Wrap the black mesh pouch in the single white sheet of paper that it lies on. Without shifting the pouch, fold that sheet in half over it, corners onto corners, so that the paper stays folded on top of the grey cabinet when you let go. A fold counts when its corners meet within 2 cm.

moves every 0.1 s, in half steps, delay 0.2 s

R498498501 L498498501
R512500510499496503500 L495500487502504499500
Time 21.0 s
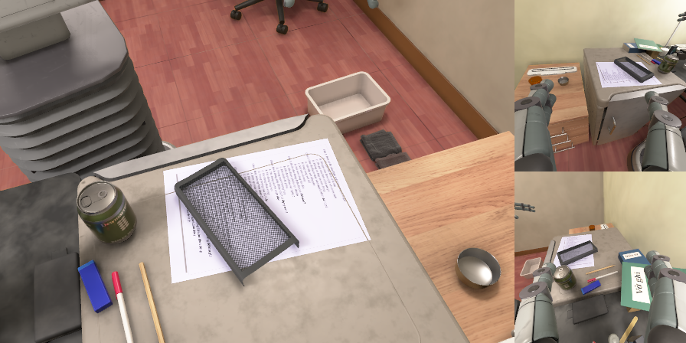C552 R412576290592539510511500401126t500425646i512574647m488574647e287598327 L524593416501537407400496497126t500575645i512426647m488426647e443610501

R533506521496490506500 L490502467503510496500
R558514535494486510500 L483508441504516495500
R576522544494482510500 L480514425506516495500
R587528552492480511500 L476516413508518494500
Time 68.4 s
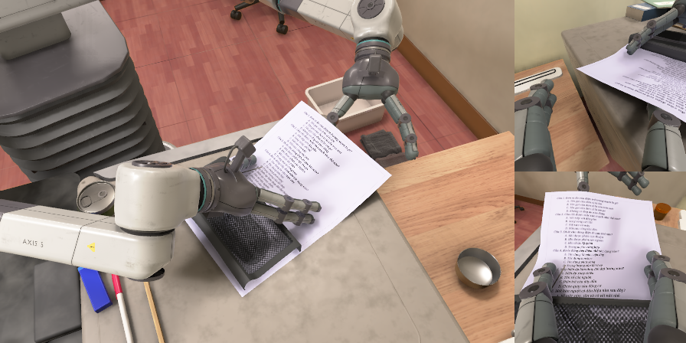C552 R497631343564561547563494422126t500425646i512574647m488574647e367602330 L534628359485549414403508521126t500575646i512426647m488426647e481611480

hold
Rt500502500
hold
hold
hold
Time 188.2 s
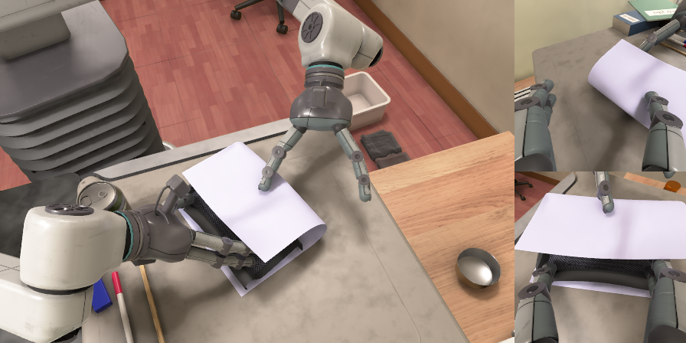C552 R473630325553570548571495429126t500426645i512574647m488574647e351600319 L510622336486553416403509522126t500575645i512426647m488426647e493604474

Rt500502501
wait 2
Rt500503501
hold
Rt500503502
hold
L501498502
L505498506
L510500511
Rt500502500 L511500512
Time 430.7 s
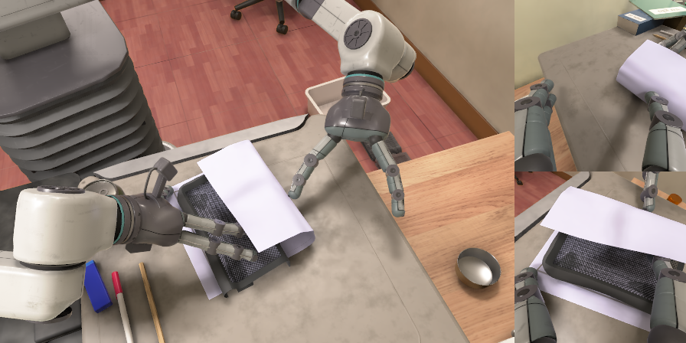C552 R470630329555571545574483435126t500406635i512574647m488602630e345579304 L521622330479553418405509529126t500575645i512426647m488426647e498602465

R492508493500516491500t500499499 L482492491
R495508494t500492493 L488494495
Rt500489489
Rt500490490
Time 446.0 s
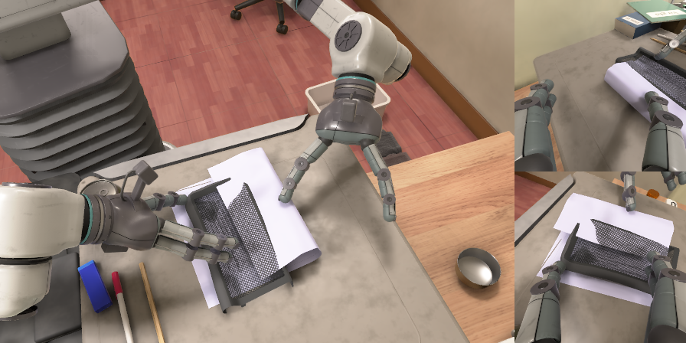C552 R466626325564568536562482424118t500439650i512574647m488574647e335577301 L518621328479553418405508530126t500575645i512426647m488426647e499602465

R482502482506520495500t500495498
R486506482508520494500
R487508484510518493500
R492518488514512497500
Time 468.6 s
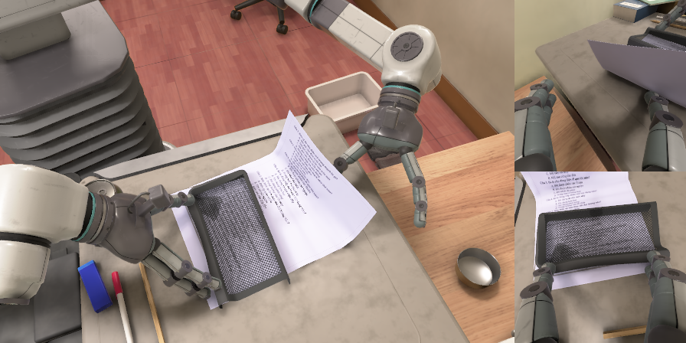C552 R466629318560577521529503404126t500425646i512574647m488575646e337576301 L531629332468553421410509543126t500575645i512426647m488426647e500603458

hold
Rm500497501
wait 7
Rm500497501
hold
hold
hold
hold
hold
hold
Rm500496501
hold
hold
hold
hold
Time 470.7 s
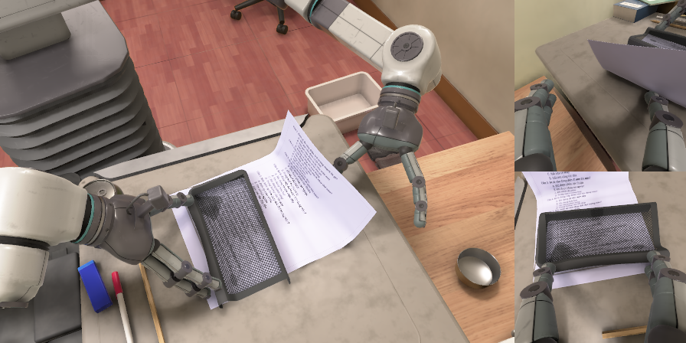C552 R466629318561577521530503405126t500425646i512574647m488574646e337576301 L531629332468553421410509543126t500575645i512426647m488426647e500603458

hold
hold
Rm500496502
hold
hold
Rm500496502
hold
hold
hold
hold
hold
hold
hold
hold
hold
hold
hold
hold
hold
hold
hold
hold
Rm500496501
hold
hold
hold
hold
hold
hold
Rm500497501
hold
hold
hold
hold
hold
Rm500496502
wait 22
Rm500497501
hold
hold
hold
hold
hold
hold
hold
hold
hold
hold
hold
hold
hold
Rm500496501
hold
hold
hold
hold
hold
hold
hold
hold
hold
hold
hold
hold
hold
Rm500496502
hold
hold
hold
hold
hold
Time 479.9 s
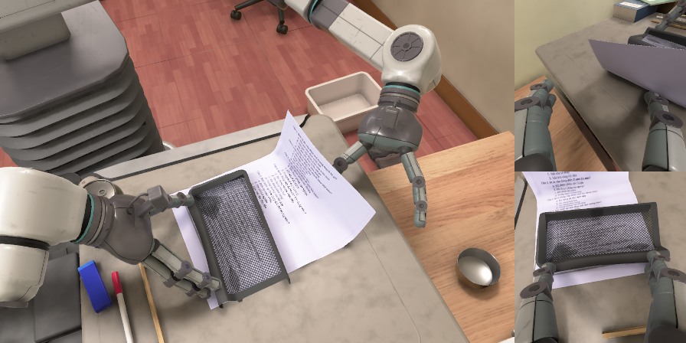C552 R466629318561577521530503405126t500425646i512574647m488574647e337576301 L531629332468553421410509543126t500575645i512426647m488426647e500603458

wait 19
Rm500497502
hold
hold
hold
Rm500496501
hold
Rm500497500
hold
hold
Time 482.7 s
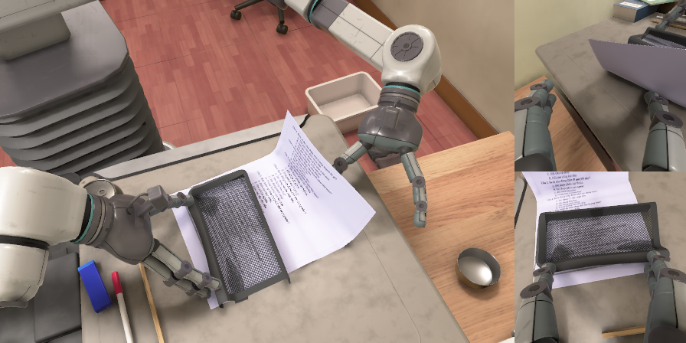C552 R466629318561577521530503405126t500425646i512574647m488574647e337576301 L531629332468553421410509543126t500575645i512426647m488426647e500603458

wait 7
Rm500496502
hold
R496496502501500502500
R498478501502500504500
R502460504499498507500
R515444508490492512500m500501500
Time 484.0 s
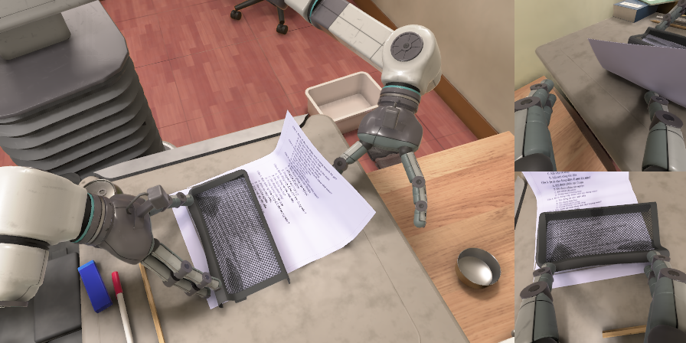C552 R466629318560577521530503405126t500425646i512574647m488573647e337576301 L531629332468553421410509543126t500575645i512426647m488426647e500603458

R535444516484486517500m500503499
R563458526483484524500
R587474534484486531500
R600486537488486533500
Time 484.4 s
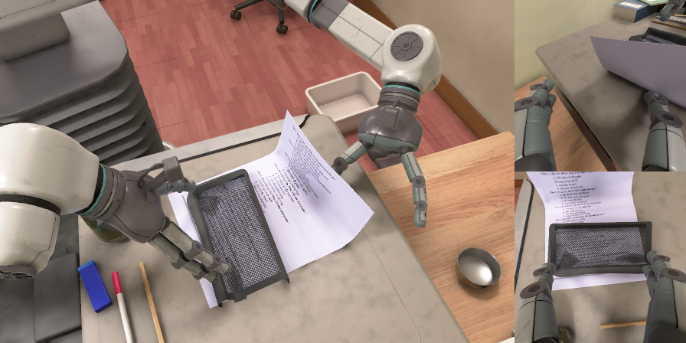C552 R471619320551584519536500407126t500425646i512574647m488573647e345569300 L531629332468553421410509543126t500575645i512426647m488426647e500603458

R597498536490488532500
R582514532491492531500
R567526531490494528500
R540540520489494517500
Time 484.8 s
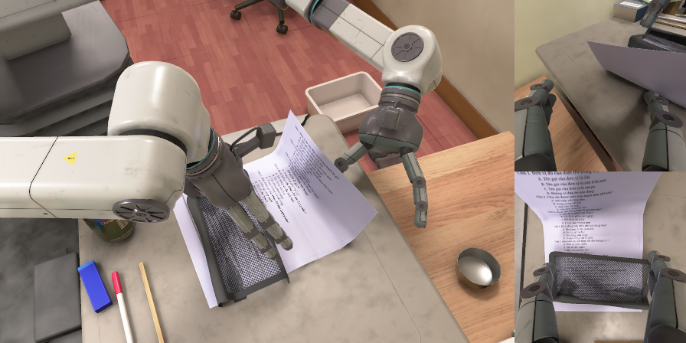C552 R490619327528595516545502411126t500425646i512574647m488574647e375560310 L532629332468553421410509543126t500575645i512426647m488426647e500603458

R514550511489494505500
R500546500491496500500
R496530497497496499500
R494512501499494498500
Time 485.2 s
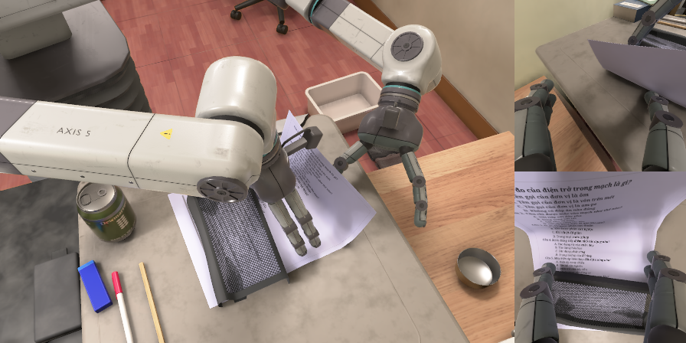C552 R497628331517598511548501413126t500425646i512574647m488574647e393559326 L531629332468553421410509543126t500575645i512426647m488426647e500603458

R491502500499492498500
R490500498500492500500
R492498497500492500500
R492498497500490500500m500499500
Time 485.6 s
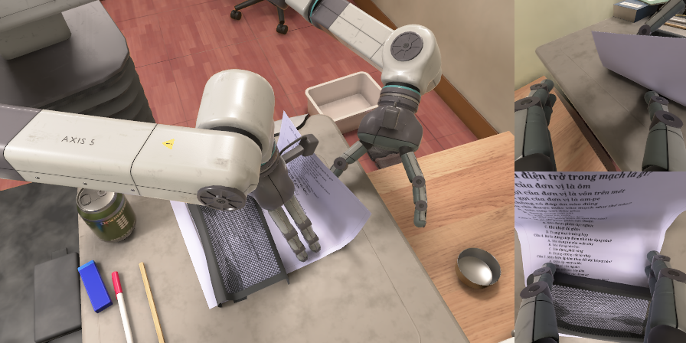C552 R497631330517598510552500414126t500425646i512574647m488575647e393561327 L531629332468553421410509543126t500575645i512426647m488426647e500603458

R491498496500490500500
R489498497501490502500
R490498498501490502500
R490498498502492499500
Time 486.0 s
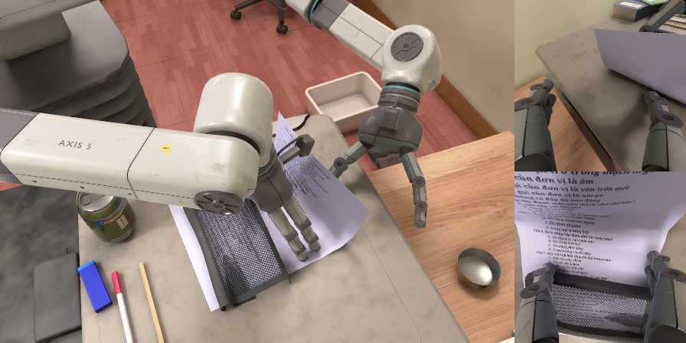C552 R496631330516598511558499418126t500425646i512574647m488574646e393561326 L531629332468553421410509543126t500575645i512426647m488426647e500603458

R492498497502492499500
R493498499m500498501
hold
hold
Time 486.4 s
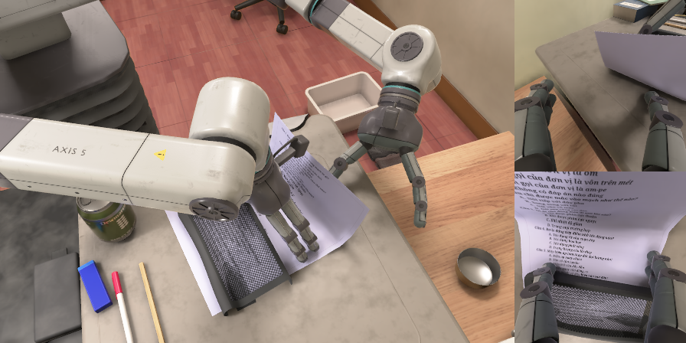C552 R495631329516598512563500422126t500425646i512574647m488575646e392562325 L531629332468553421410509543126t500575645i512426647m488426647e500603458

hold
Rm500497501
hold
hold
hold
Rm500497502
Rm500496502
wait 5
Rm500496501
hold
Rm500495501
hold
Rm500496502
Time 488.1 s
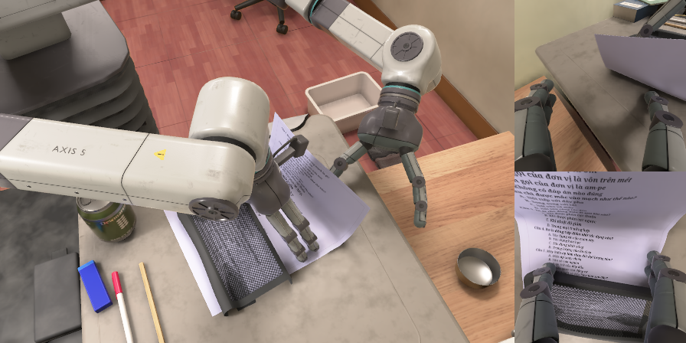C552 R495631329516598512563500422126t500425646i512574647m488574646e392561325 L531629332468553421410509543126t500575645i512426647m488426647e500603458

hold
hold
hold
Rm500497501
hold
hold
Rm500498501
hold
hold
hold
Rm500498501
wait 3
Rm500499501
hold
Rm500499500
R498496501500500500500
R497492504497504499500
R494490510496510497500
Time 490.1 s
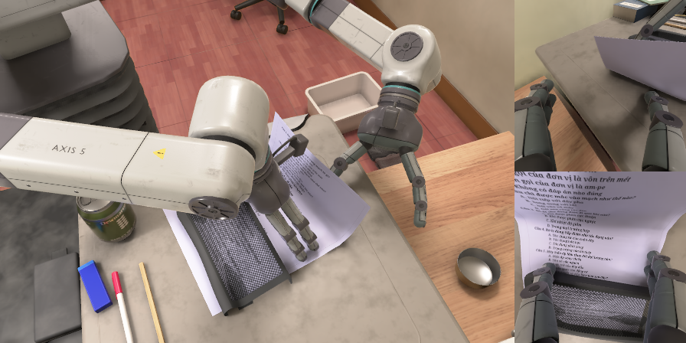C552 R495631329516598512563499422126t500425646i512574647m488574647e392561325 L531629332468553421410509543126t500575645i512426647m488426647e500603458

R490490516499516498500m500501500
R490498512500512500500
R495506507
R496508502
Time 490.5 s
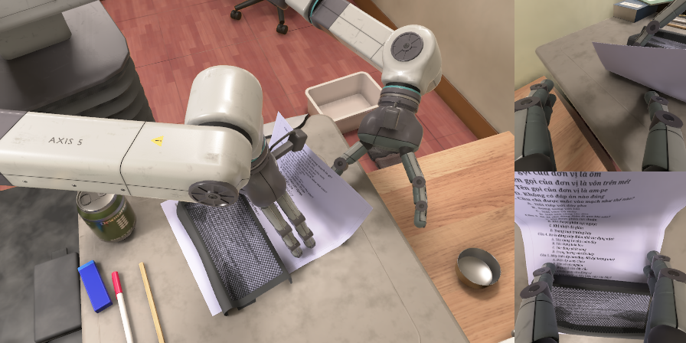C552 R494630331517598509557498418126t500425646i512574647m488573647e390561323 L531629332468553421410509543126t500575645i512426647m488426647e500603458

R496504502
R496502502
R496502502t500501500
hold
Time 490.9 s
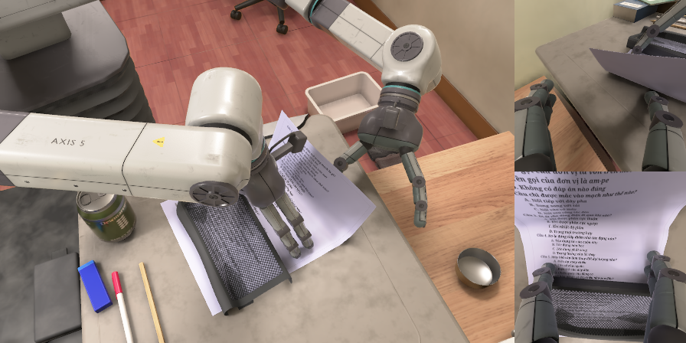C552 R494631331517598509556498417126t500424645i512574647m488574647e390561323 L531629332468553421410509543126t500575645i512426647m488426647e500603458

hold
hold
hold
Rm500499500
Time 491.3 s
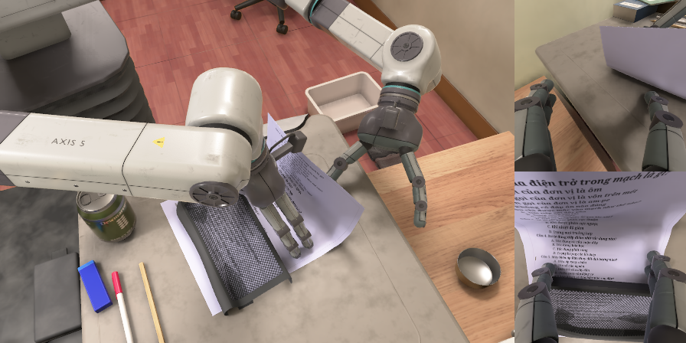C552 R494631331517598509556498417126t500424645i512574647m488574647e390561323 L531629332468553421410509543126t500575645i512426647m488426647e500603458

Rt500502501
hold
Rm500499500
hold
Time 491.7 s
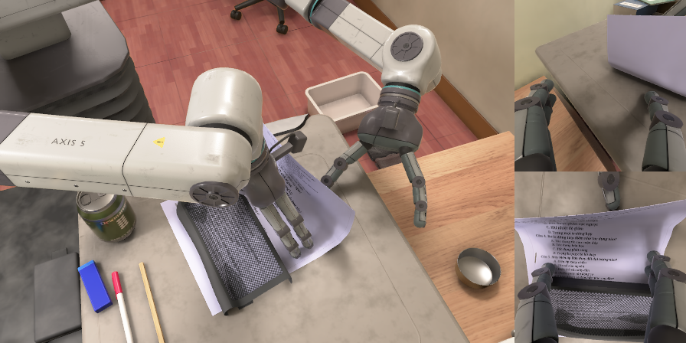C552 R494631331517598509556498417126t500424645i512574647m488574646e390561323 L531629332468553421410509543126t500575645i512426647m488426647e500603458

hold
R496502502
R496504502
L497496504
R498504505 L497496508
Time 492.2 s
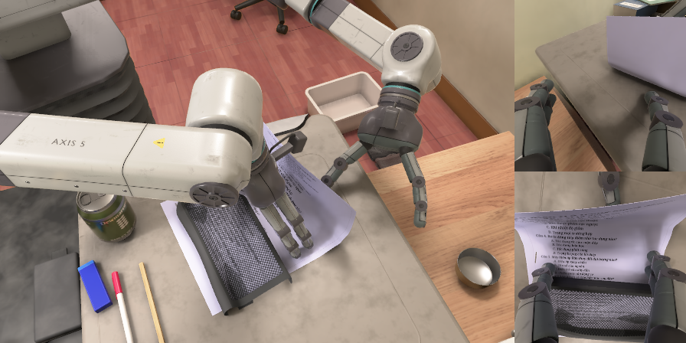C552 R494631331517598510556498417126t500424645i512574647m488575646e390561324 L531629332468553421410509543126t500575645i512426647m488426647e500603458

R500504509m500498501 L498496514500498500500
R502504517497498499500 L497496521
R502504521496496497500t500503501 L497498529500496500500
R504504525498494496500 L498498532500494500500
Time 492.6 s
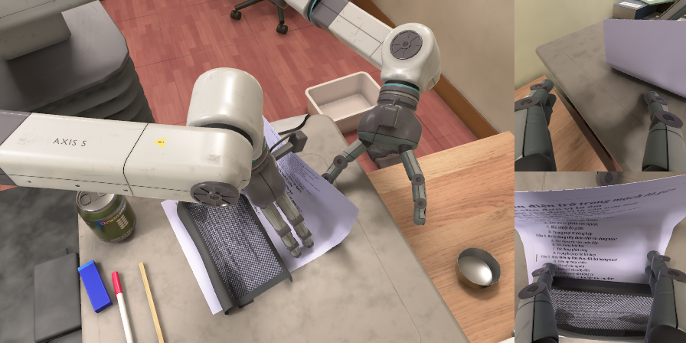C552 R494631332517598510556499417126t500424645i512574647m488575646e391561324 L531629334468553421410509542126t500575645i512426647m488426647e500602460

R504504525499494498500 L498498535
R504504525m500498501 L498496535500496500500e489502526
R504504525497496499500 L498498532500496500500
R503504523497496499500t500502501 L498498530500496500500
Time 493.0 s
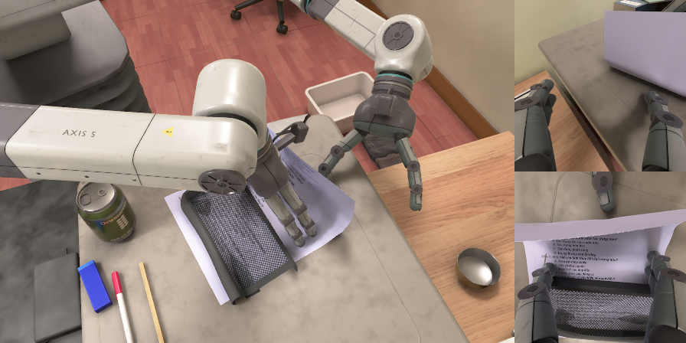C552 R495631336517598511559499419126t500425645i512574647m488575646e392562325 L531629340471553420409509539126t500575645i512426647m488426647e499602466

R502504517497496499500m500497501 L498498523
R501504511t500501501 L497498515500498500500
R499504507
Rm500497501
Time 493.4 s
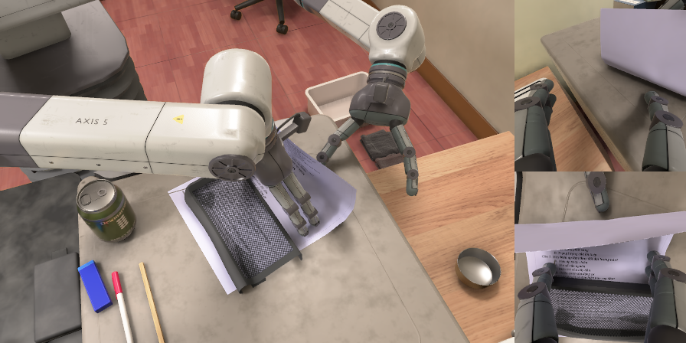C552 R496631340516598511561498421126t500426645i512574647m488575646e393561327 L531629346473553420408509537126t500575645i512426647m488426647e496602472

hold
L498496501
Rm500497502
hold
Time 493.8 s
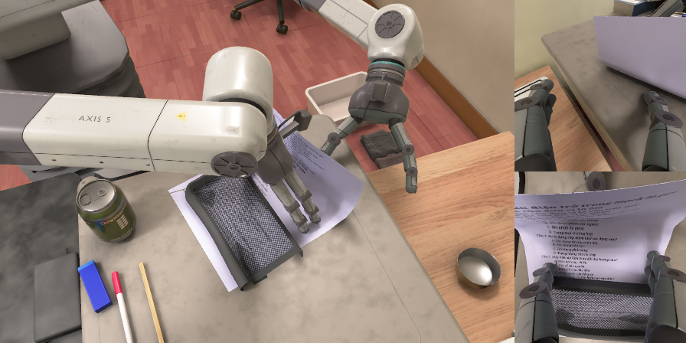C552 R497631341516598511561499421126t500425646i512574647m488574646e394561328 L531629346473553420407509537126t500575645i512426647m488426647e496602473

hold
Rm500497501
hold
hold
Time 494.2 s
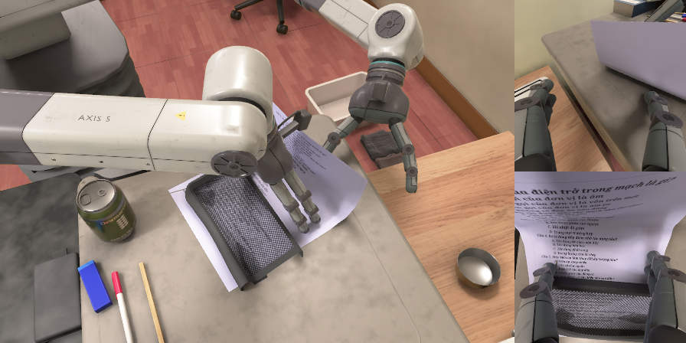C552 R497631341516598510561498421126t500425646i512574647m488574647e394561328 L531629347473553420407509537126t500575645i512426647m488426647e496602473

hold
hold
hold
hold
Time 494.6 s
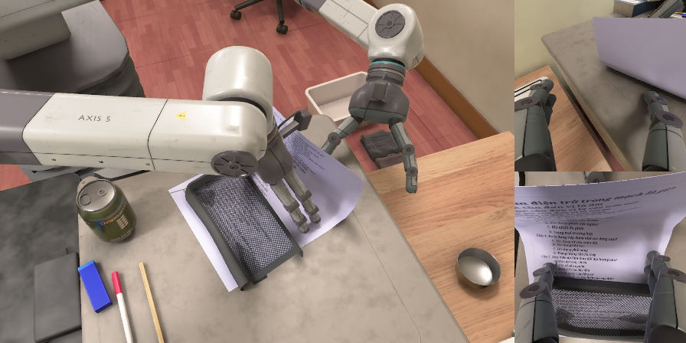C552 R497631341516598510561498421126t500425646i512574647m488574647e394561328 L531629347473553420407509537126t500575645i512426647m488426647e496602473

hold
hold
R496500502 L500496500500490500500
R496494502 L502496499500484500500
